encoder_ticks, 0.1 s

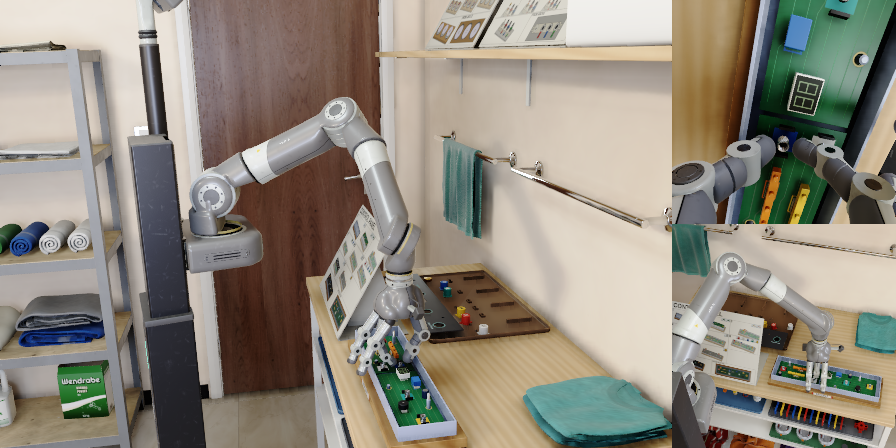R joints 19 60 -51 99 41 61 69, 377 -466 62, -1 0 -100, -100 1 1, 15, tips 0 -20 176, 30 104 172, 0 18 179, -30 104 172. Torso joints 823. Base. Camera -190 -1717 738, 31 92 -26, 94 -33 -4
2263,2726,1465,3173,2516,2745,2832,15,0,-20,176,30,104,172,0,18,179,-30,104,172,823,0,0,2048

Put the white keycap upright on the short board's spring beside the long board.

2263,2726,1465,3173,2516,2745,2832,16,0,-20,176,30,119,162,0,19,179,-30,119,162,823,0,0,2048
